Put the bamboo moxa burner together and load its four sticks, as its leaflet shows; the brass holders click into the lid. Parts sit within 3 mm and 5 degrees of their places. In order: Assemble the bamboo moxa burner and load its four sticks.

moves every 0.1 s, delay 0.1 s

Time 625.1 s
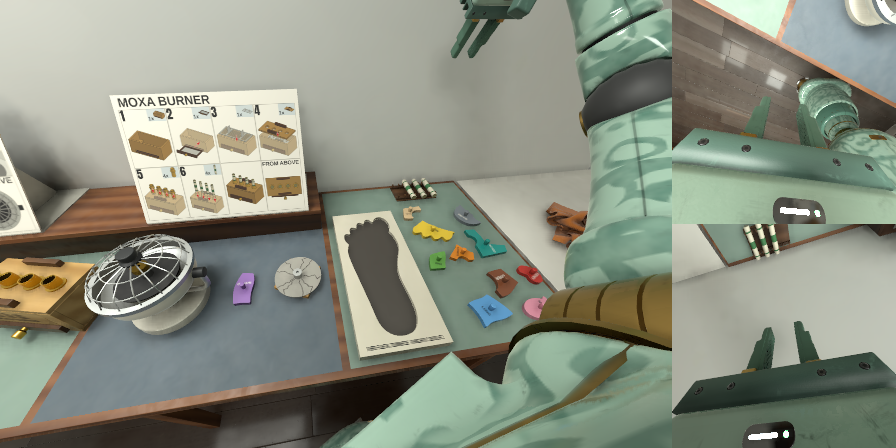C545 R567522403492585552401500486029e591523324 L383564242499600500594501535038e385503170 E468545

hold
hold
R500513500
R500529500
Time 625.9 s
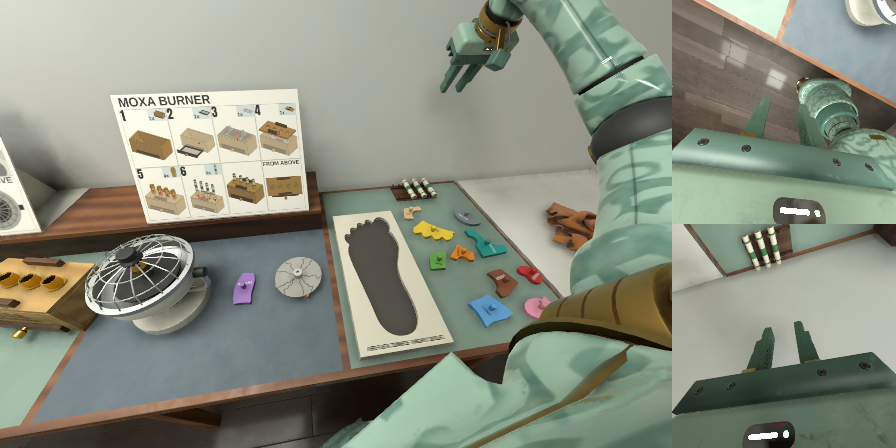C545 R567541404493585552401500486029e599531321 L383564242500600500594500535038e385503170 E468545

R500553500
R500552500
R500553500
R500552500
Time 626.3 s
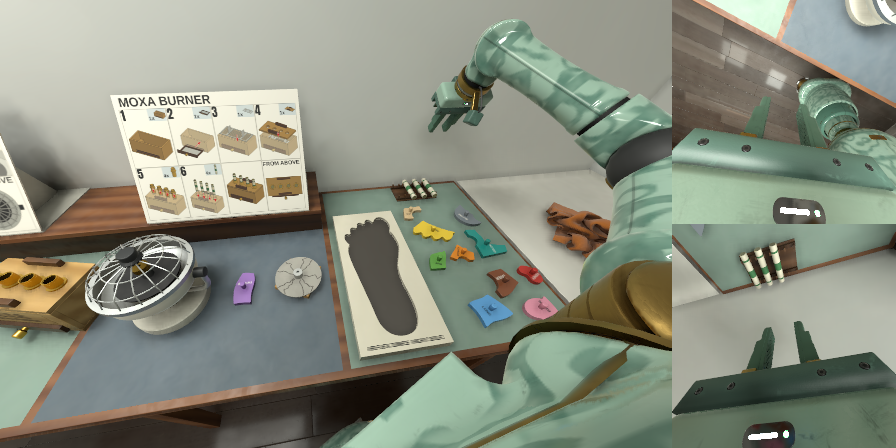C545 R567565404493585552401500486029e606538316 L383564242500600500594500535038e385503170 E468545

R499553500
R500553500
R500553500
R500551500
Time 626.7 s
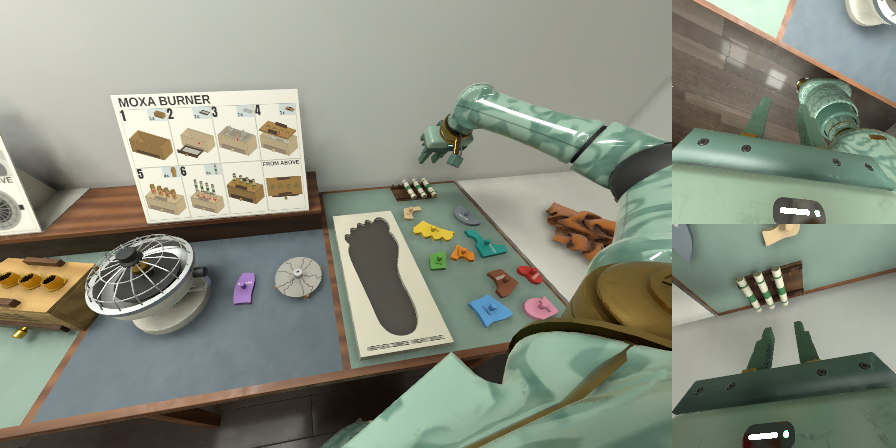C545 R567589404493585552401500486029e608542313 L383564242500600500594500535038e385503170 E468545

R499552500
R499550500e495508504
R500539500e495506504
R501526500e495505505
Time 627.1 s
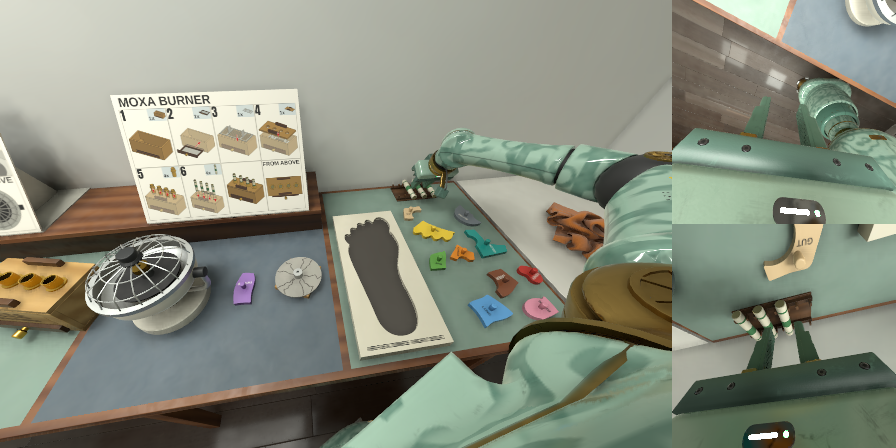C545 R567611404492585552401500486029e607546314 L383564242500600500594500535038e385503170 E468545

R500513500
R500503500
hold
hold
hold
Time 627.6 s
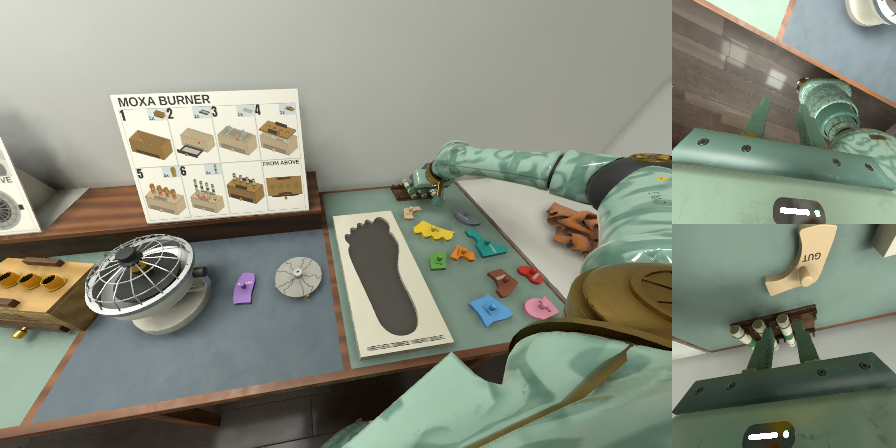C545 R567616404492585552401500486029e606547315 L383564242500600500594500535038e385503170 E468545

R500500500
R501500500
R501500501
hold
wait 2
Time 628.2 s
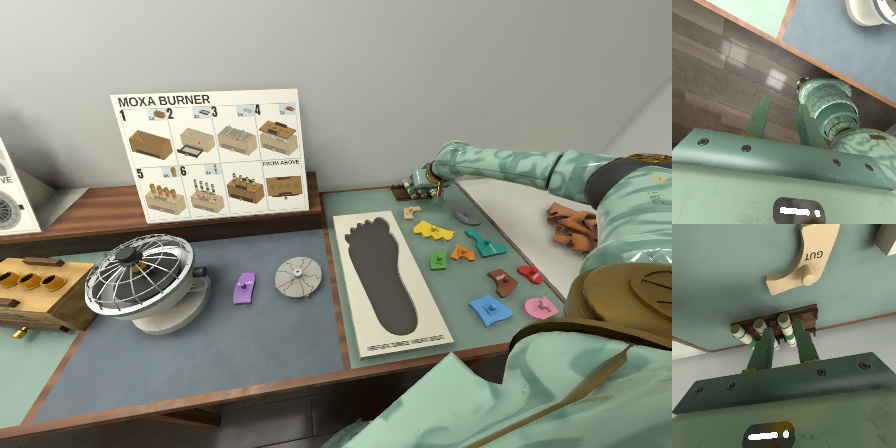C545 R567617404492585552401500486029e606547316 L383564242500600500594500535038e385503170 E468545

R500509501
R499519503499499499500
R499520503
R500514501
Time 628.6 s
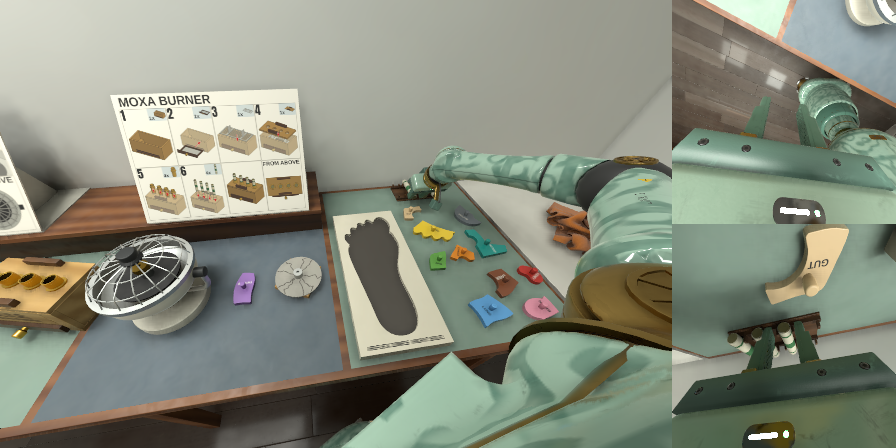C545 R567622405493586551401501485029e604549317 L383564242500600500594500535038e385503170 E468545

R501506499
R501501499
hold
hold
R500499500500500500471
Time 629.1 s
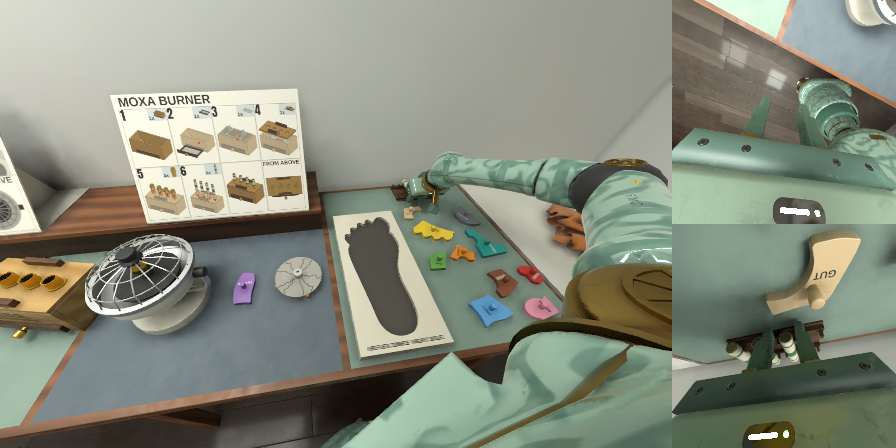C545 R567625405493586551401501485029e603550318 L383564242500600500594500535038e385503170 E468545

hold
hold
hold
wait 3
R499488498500501500500
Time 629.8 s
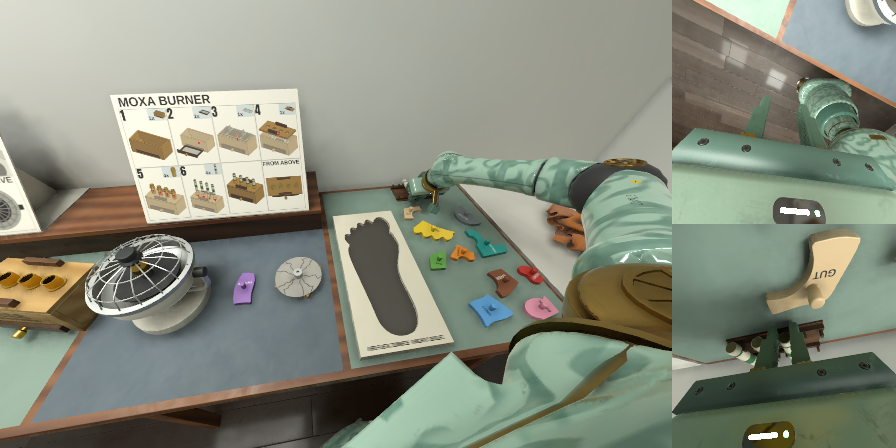C545 R567625405493586551401501485016e603550318 L383564242500600500594500535038e385503170 E468545

R497477496499503501500
R491476489496507502500
R483480483493512503500
R480482480491515503500
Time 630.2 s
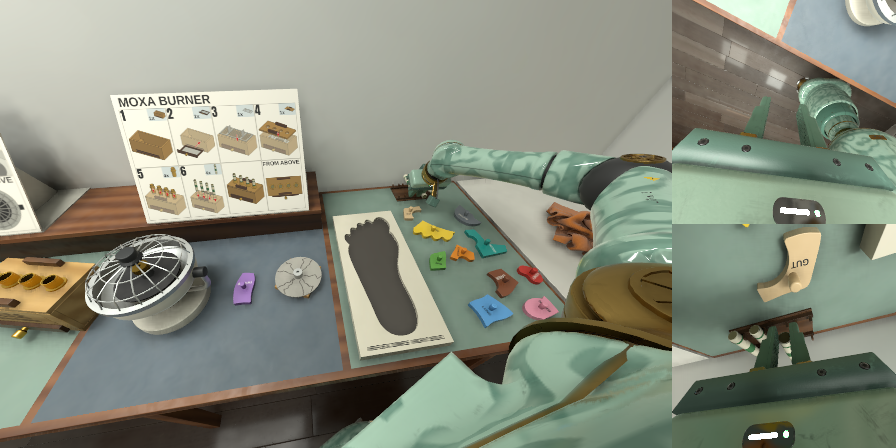C545 R564616402495588548400498493016e604548317 L383564242500600500594500535038e385503170 E468545

R479482479491516503500
R478481478491516503500
R478481478490516503500
R478481478490516503500
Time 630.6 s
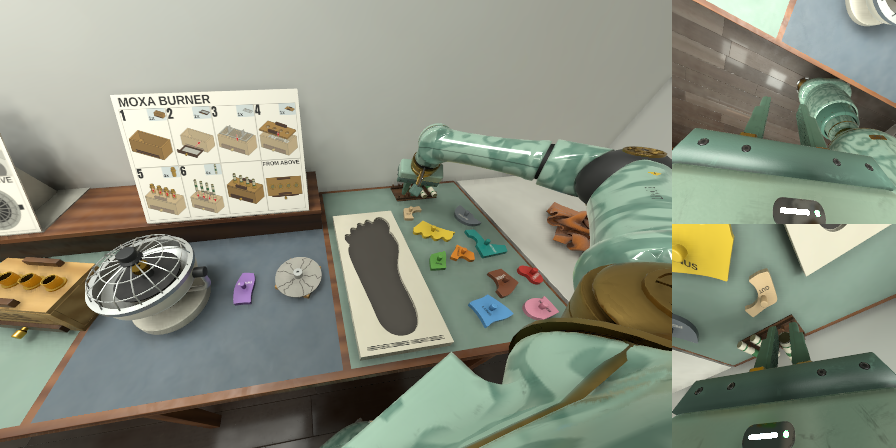C545 R555608393501593537402494518016e603546318 L383564242500600500594501535038e385503170 E468545

R478481478490516503500
R477481478490516503500
R477481479491516504500
R475481479491516504500
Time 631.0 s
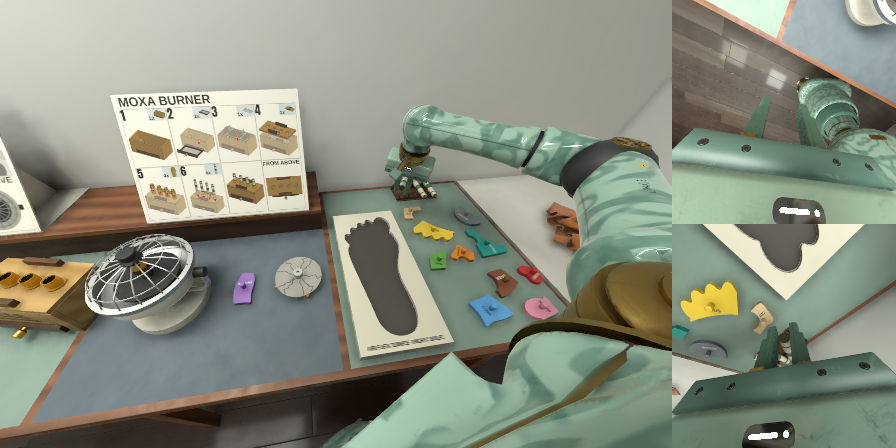C545 R545600383503597523409493542016e598545322 L383564242500600500594501535038e385503170 E468545

R474482479491516504500
R474484479491516505500e488490508
R472484479492516506500
R471484480492516506500
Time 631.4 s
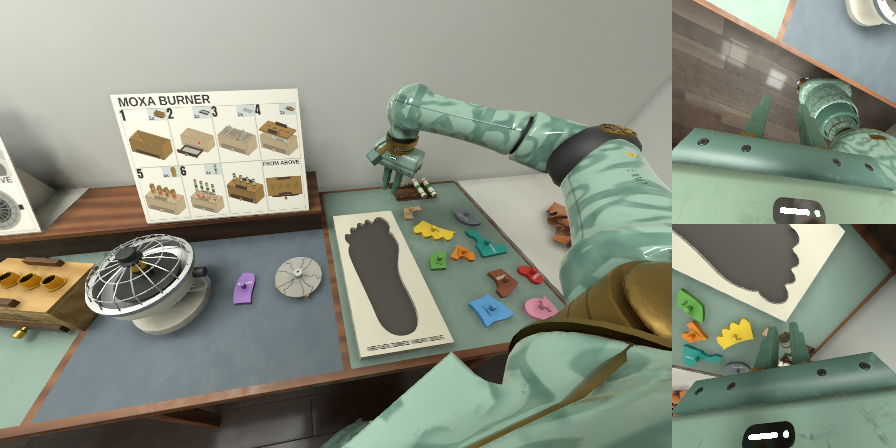C545 R534592374500599511423494564016e593542326 L383564242500600500594501535038e385503170 E468545

R471486482493516507500
R470487483494516507500
R469487483494516507500
R468488484494516508500
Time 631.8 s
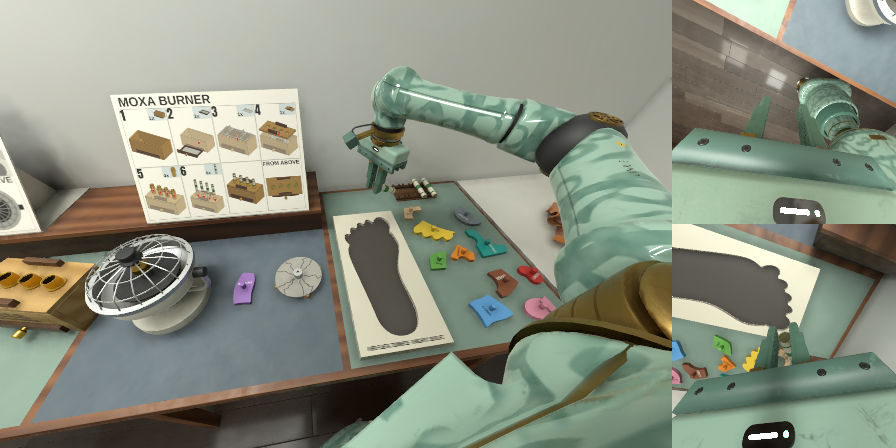C545 R521586367492600502442494581016e588539328 L383564242500600500594501535038e385503170 E468545

R468489485495516508500
R468490486496516508500
R466490486497516509500
R466491487498516510500
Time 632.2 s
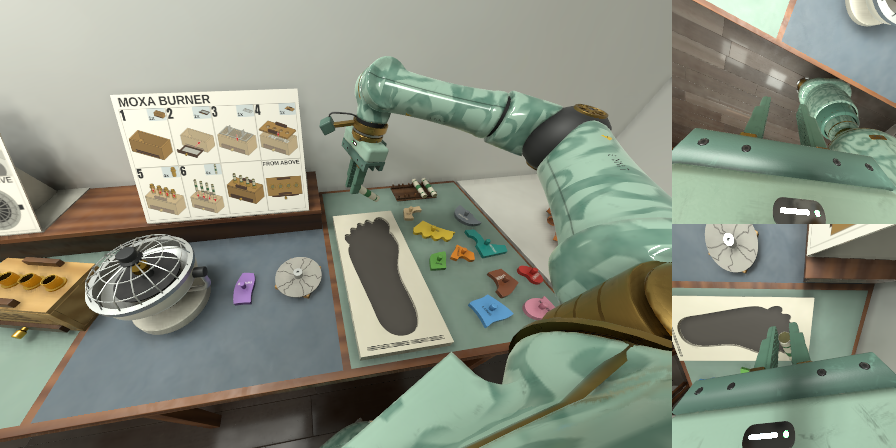C545 R506581360480598498465494593016e583537331 L383564242500600500594500535038e385503170 E468545

R466492488498516510500
R465492490498515509500
R465491490499515509500
R465490491500516510500
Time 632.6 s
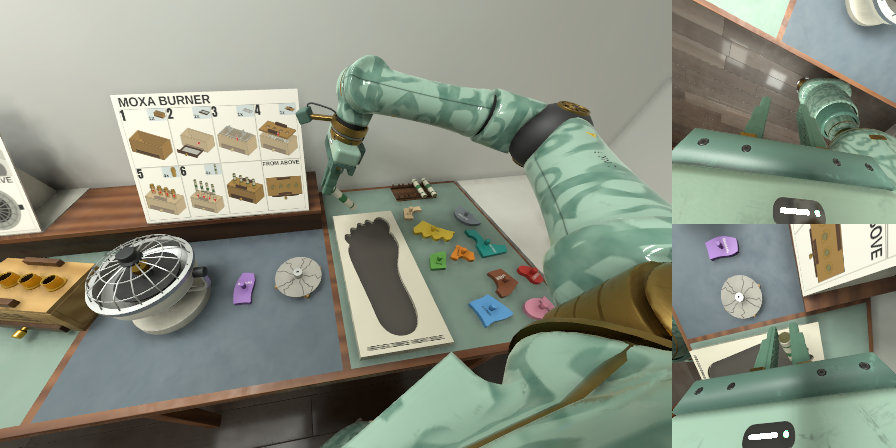C545 R491578355467594502489494599016e578536332 L383564242500600500594500535038e385503170 E468545

R465490492500516510500e486495504
R465490493501516510500
R465489494501516510500
R465489495502516510500
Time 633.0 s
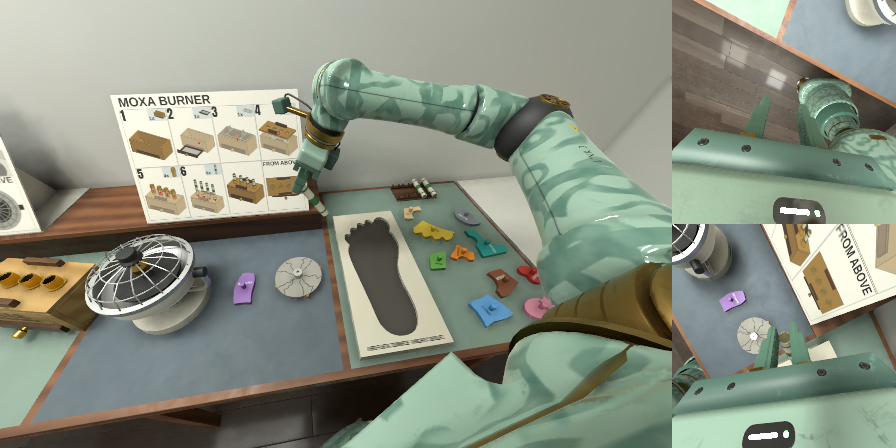C545 R475574352455589512515494599016e572535334 L383564242500600500594501535038e385503170 E468545

R465489496503516509500
R466488497504516508500
R467487498504516508500
R467487499504516509500
